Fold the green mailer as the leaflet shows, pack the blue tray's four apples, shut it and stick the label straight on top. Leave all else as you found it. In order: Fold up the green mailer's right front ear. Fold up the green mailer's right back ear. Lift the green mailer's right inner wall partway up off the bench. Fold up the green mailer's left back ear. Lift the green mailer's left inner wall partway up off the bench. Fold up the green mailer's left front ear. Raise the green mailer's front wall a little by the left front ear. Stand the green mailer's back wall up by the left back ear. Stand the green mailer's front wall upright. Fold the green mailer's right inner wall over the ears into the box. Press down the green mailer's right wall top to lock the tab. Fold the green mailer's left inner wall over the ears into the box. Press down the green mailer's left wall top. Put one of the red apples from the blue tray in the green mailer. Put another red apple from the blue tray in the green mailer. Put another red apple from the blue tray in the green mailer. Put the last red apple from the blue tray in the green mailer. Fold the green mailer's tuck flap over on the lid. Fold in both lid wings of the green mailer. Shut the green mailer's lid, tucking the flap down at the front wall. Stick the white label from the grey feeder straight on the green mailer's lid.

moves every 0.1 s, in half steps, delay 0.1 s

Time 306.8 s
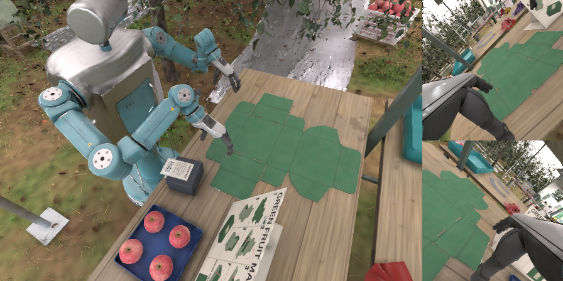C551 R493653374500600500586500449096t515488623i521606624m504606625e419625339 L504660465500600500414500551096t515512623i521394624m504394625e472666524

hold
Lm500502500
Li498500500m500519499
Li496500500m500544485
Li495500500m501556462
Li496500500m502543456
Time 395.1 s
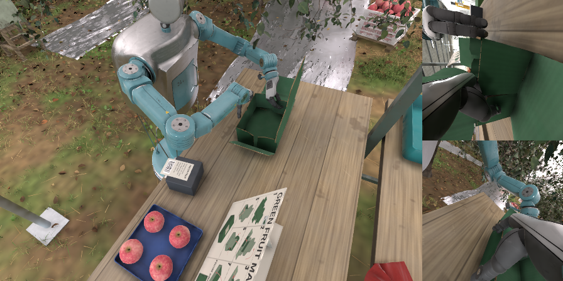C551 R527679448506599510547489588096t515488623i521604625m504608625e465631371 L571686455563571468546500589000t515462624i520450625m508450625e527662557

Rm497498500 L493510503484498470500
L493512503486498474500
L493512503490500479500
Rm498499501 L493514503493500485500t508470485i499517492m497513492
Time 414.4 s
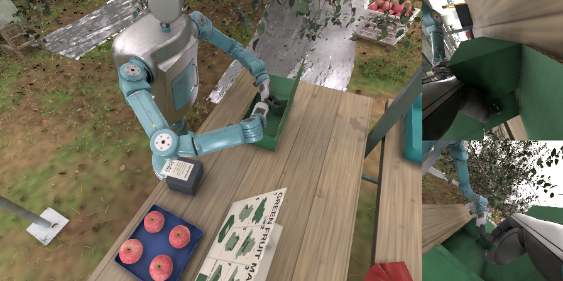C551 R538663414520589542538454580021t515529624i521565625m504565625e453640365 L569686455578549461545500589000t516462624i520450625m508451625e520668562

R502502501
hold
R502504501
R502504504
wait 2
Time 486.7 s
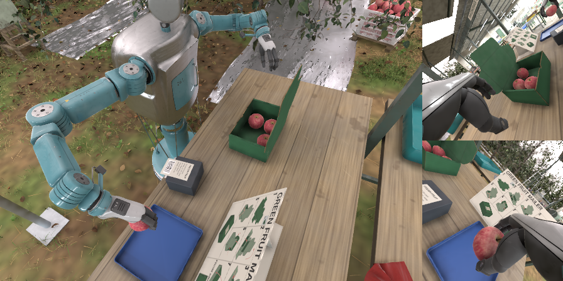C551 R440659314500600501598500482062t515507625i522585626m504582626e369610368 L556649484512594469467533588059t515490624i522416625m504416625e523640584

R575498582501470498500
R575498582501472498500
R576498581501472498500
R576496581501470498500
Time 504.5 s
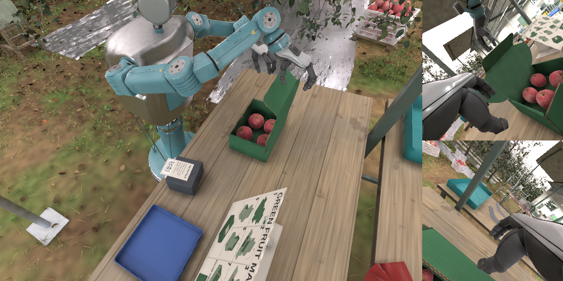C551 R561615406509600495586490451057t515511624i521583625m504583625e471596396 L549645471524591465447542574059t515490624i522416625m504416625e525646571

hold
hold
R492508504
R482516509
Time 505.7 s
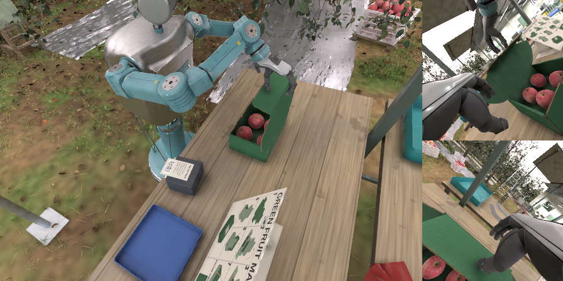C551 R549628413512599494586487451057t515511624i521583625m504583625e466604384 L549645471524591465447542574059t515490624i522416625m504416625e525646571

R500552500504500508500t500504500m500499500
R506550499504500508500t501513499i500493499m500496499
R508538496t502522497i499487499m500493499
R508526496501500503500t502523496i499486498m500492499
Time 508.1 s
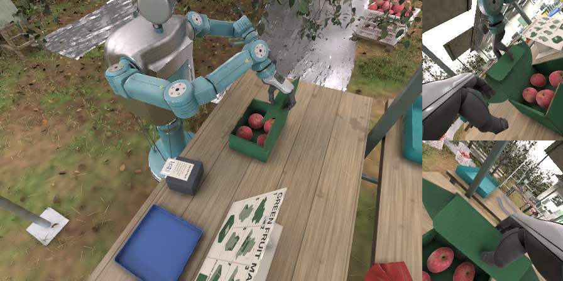C551 R553641410503600498587497450035t515524624i521573626m504574625e469609386 L549645471524591465447542574059t515490624i522416625m504416625e525645571

R495484504t500501499i500499499m500500499
R496484502t500500499i500500499m500502499
R496470502498500499500t500491500i500507500m500509500
R493454503498500496500t500488500i500509500m500512500
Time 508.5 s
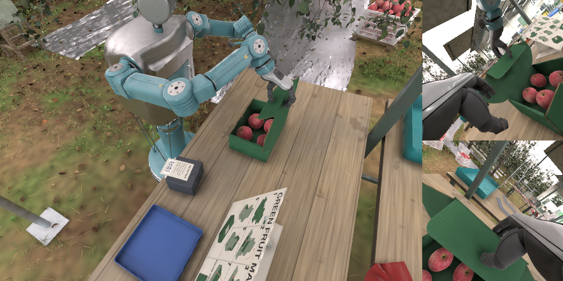C551 R552637411503600498587497450039t515522624i521575625m504576624e468608386 L549645471524591465447542574059t515490624i522416625m504416625e525645571

R496446502497500493500t501488500i499509500m500508501
R500450500496500492500t501490500i500503500m500501501
R503468499t500497500i500499500m500497500
Rt500501500m500497500
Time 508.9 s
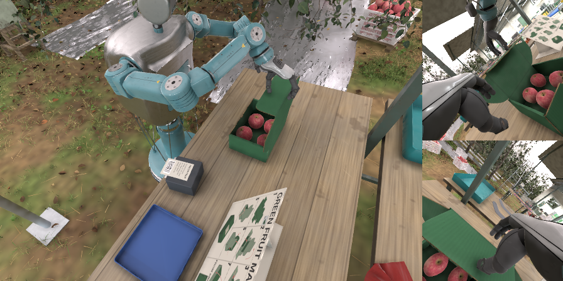C551 R552627411508600496586491450061t516509624i521584625m504584625e468603387 L549645471524591465447542574059t515490624i522416625m504416625e525645571

Rt500503500
hold
hold
R485482473496496492500 L538498487495492494500t500502500i500498500m500498500
R468468444493492485500e452494438 L573498475489486488500
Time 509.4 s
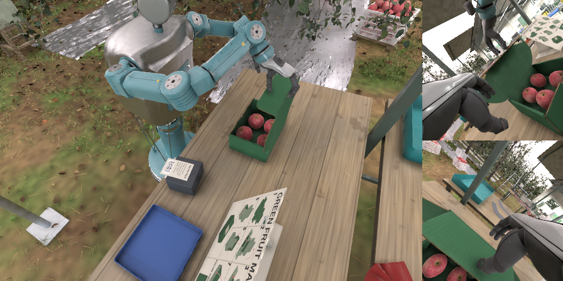C551 R552626411508600496586491450056t516511624i521582625m504582625e468603387 L549645471524591465447542574059t515490624i522416625m504416625e525645571

R453480417490492479500e428506414 L587498468487482487500t500504500i500497500m500497500
R447504408489490478500t499499500i500502500m500502500e412530406 L589496469487480487500t500502500
R442518405488488475500e399542410 L589494469486480485500t500504500i499496500m500496500
R446524402488490475500t500498500i500503500m500503500e390544420 L590498467486482485500t500502500i499498500m500498500
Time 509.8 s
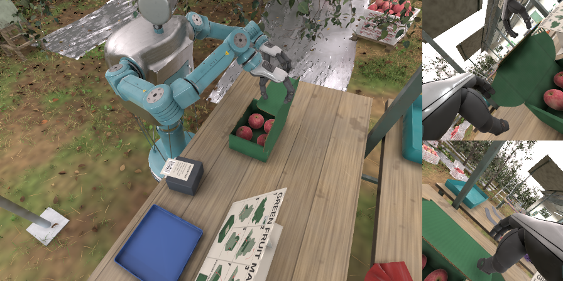C551 R542623393524596489587473458057t515511624i521582625m504583625e449607366 L569644464538584461443554562065t515493624i522413625m504413625e527652560

R458532401488492472500t500497500i500503500m500503500 L590498467486480485500t500504500i500496500m500496500
R474544400484496470500m500502500 L589498469486480485500t500502500i500498500m500498500
R495554405484500467500t500494500i500505500m500505500 L591498470486480485500t500504500i500496500m500496500
R512560411485502465500t500498500i500502500m500501500 L585498471487482487500
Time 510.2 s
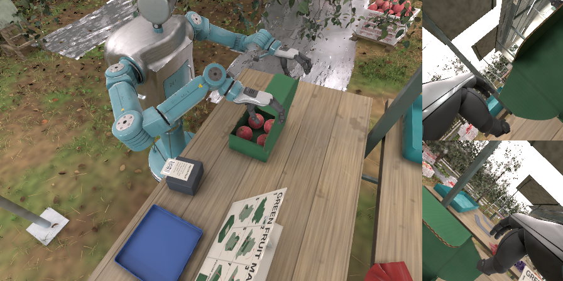C551 R536630372545587481580451466063t515508624i521586625m504586625e429619356 L588644458551576459441565548072t515497624i521409625m504409625e528657549

R520564417485504465500t500494500i500506500m500506500 L554498481492488490500
R523562424486506467500t500495500i500505500m500505500
R515540452490504479500 Lt500501500
hold
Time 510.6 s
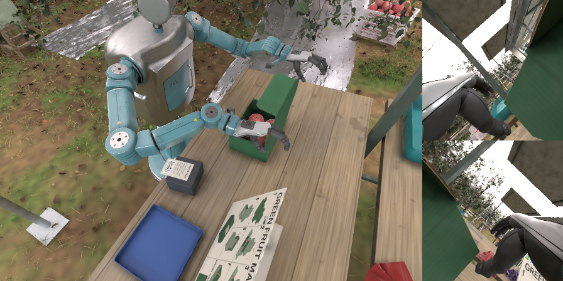C551 R540643355563572472566431470075t515502624i521592625m504592625e424631356 L597643454558571460442570541077t515499624i521407625m504407625e528659543

hold
L500500500
R500500500
hold
Re501520503
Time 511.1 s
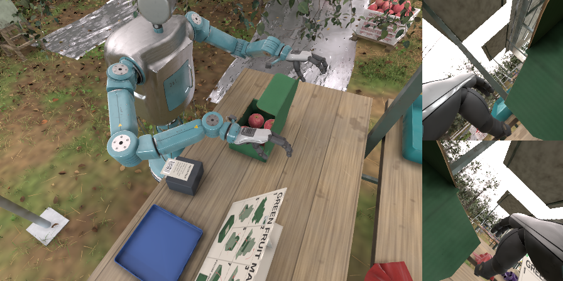C551 R541643355564571470565430470077t515501624i521593625m504593625e424632356 L597643454558571460442570541078t515500624i521407625m504407625e528659543

Re502538508
Re502544511
Re503542514
Re504542515
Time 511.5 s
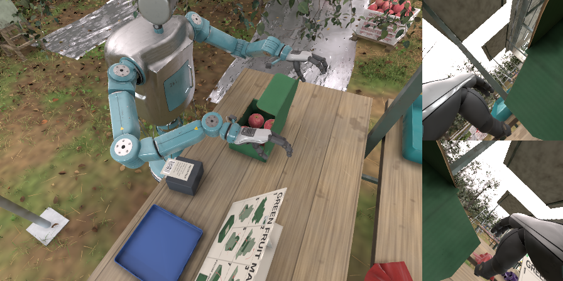C551 R541643355564571471565430470077t515501624i521593625m504593625e424638357 L597643454558571460442571541078t515500624i521407625m504407625e528659543

hold
hold
hold
L500500500
hold
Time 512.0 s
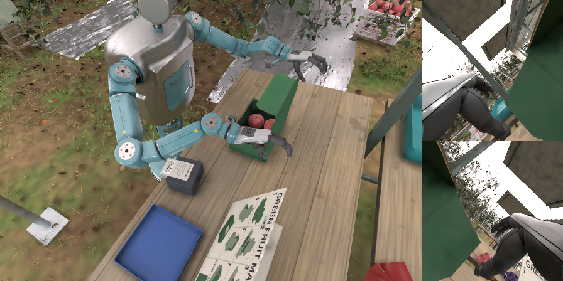C551 R541643355564571470565430470077t515501624i521593625m504593625e424643359 L597643454558571460442571541078t515500624i521407625m504407625e528659543

hold
R504500515499500497500 L488500489
R507498529 L477498480
R510500531 L478500475
R510500524 L483500479
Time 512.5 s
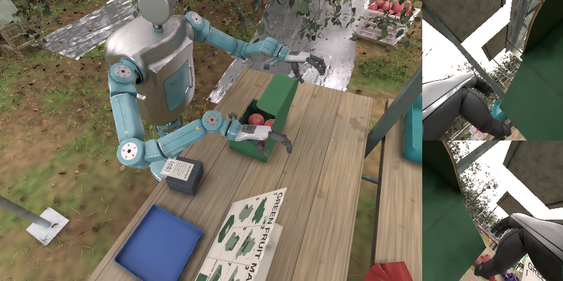C551 R542643358565570470564429470077t515501624i521593625m504593625e426644360 L595643452558571460442571541078t515500624i521407625m504407625e528660542

R509500518500498500500 L488500482
R505500513 L490500486
R496500517 L485500494t502500500
R484502520 L474500502t505500500
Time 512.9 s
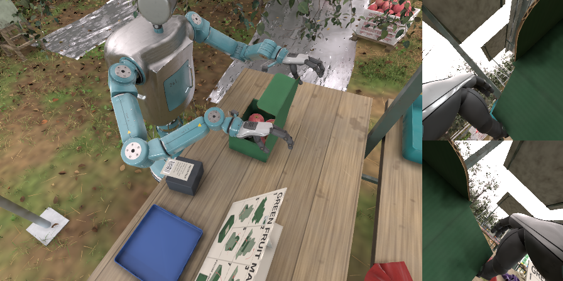C551 R543643362565570470564429471077t512501624i521593625m504593625e428645361 L592643449558571460442570541078t511500624i521407625m504407625e528661538

R473502522t505499501 L466502511
R468504526t507499501 L461504515t508499501e491510520
R467502531503500502500 L458502512499500504500t509499501e493506517
R471502536505498506500t508500501 L455500506500500507500t510499501e496504509
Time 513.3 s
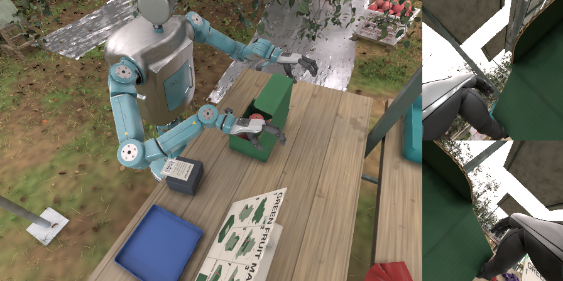C551 R536643367564571471565429471078t511500624i521593625m504593625e424646360 L585644452558571460442570541078t510500624i521407625m504407625e526662543

R481502538513492509500t508500501 L456500497500508517500t511499501
R491502538523486513500t508501501 L462504488501516527500
R499504533528482516500 L468504483500518532500t508498500
R503504531528480516500t505501500 L475504480500518532500t505498500
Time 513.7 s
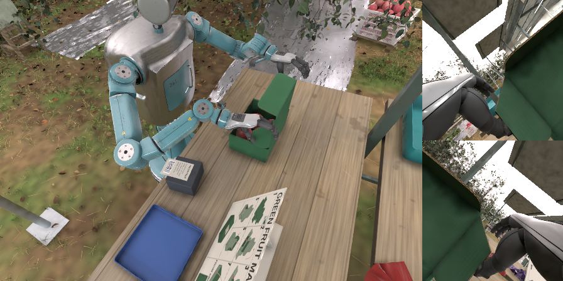C551 R534644374561578483572437469079t516500625i521593625m504593625e423644359 L577644451545578457437562546078t517500625i521407625m504407625e527661544

R507504524528480516500t503501500 L482502480500520532500
R510502521528482516500 L486504481500520532500t501499500
R512504518528482516500t501501499 L491504482499518533500
R514504519528482516500 L492504480499516533500t500500501
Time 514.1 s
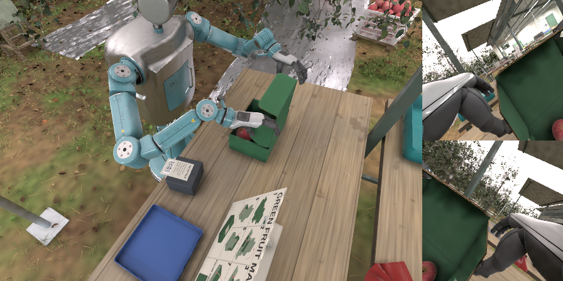C551 R535646380550586510584455470078t518500625i521593625m504593625e426639358 L573646446516586452431545557077t519499624i521407625m504407625e530656541

R515502517527482514500t500501499 L491502477499518530500t500501500
R516502518527480514500 L491502477497520529500t499501500
R516502518527480514500 L494502477497522529500
R518502520527478514500t501500501 L495502475500522529500
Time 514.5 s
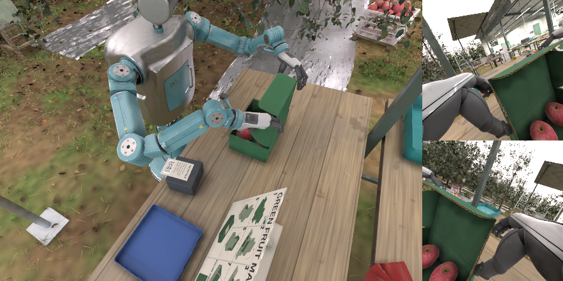C551 R538646385538586533592469475077t516501624i521593625m504593625e430637359 L570646441490586451431530566078t516500624i521407625m504407625e533653536

R521498522523476513500 L493498471499524526500t501500500
R524494526518474510500t501500501 L489494466498524521500t501499500
R516494518511484505500 L491494477499516512500
R504498508506494502500 L497496491499506504500
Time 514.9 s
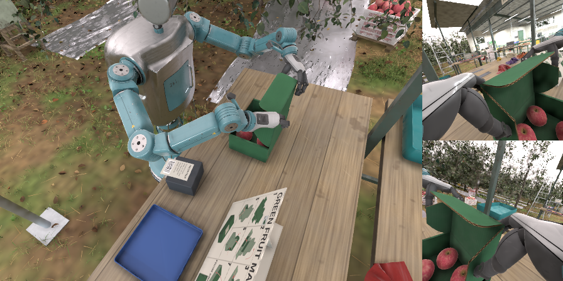C551 R542646390525583549597479487079t515499624i521593625m504593625e438636362 L568646435470583453439521576079t515501624i521407625m504407625e534649528

R499498502
Rt502502500
Lt502498500
R496492499499502494500 L499492504495500497500t502498501
R488476497498502482500 L498478513486500488500t502498501
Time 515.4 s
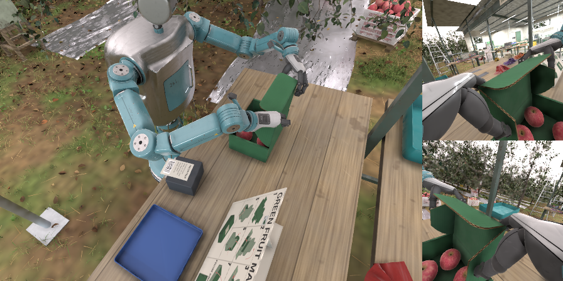C551 R542645390525583550597478487078t515500624i521593625m504593625e438636362 L568645435469583453439521577078t515500624i521407625m504407625e534649528

R470476501496502471500t501506500i500495500m500495500 L485478526478500483500t501494500i500505500m500505500
R448494516496500463500t501509501i500494501m500497501e418526478 L461492536471500478500t501485500i500509501
R434516525495500461500t501519500i499487500m500493500 L445514542468500476500t501472498i500518500m501509499
R432528529494500459500t502530497i499480499m500490499 L441528544466500475500t503463495i500524499m501511499
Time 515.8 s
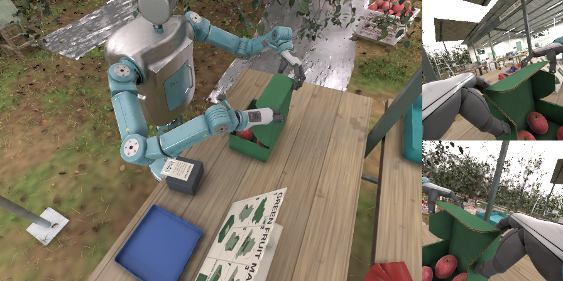C551 R535642391543577547590457488069t515505625i521589626m504590625e422641358 L563642441481577440444542571066t515492625i521411626m504411625e528660540

R438538528496500463500t503535494i499477497m500488498 L443538541470500477500t503471495
R442546528497498469500t502523496i500485498m500493499 L445544538475500483500t503478494i500521496m500515499
R451540525500498490500t502516496i500484497m500486499 L455540530492500494500t501491497i500514497m500513499
R466526518502500518500t501503499i500490498m500489500 L469526520514502512500t501501501i500508499m500510500
